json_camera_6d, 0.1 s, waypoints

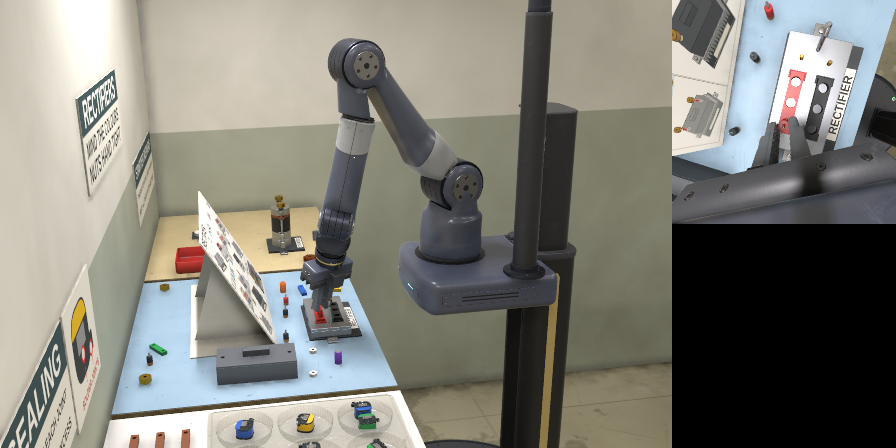R -36 185 1703, -17 84 52, 78 -21 59, 15. Base. Camera 771, -2 -95 -31
{"arm": {"position": [-0.036, 0.185, 1.703], "rotation": [-0.598, -0.503, 0.624, 0.784, -0.206, 0.585], "gripper": 0.015}, "base": [0.000, 0.000, 0.000]}

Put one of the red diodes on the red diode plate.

{"arm": {"position": [-0.037, 0.184, 1.707], "rotation": [-0.625, -0.283, 0.728, 0.781, -0.212, 0.588], "gripper": 0.015}, "base": [0.001, 0.000, 0.001]}
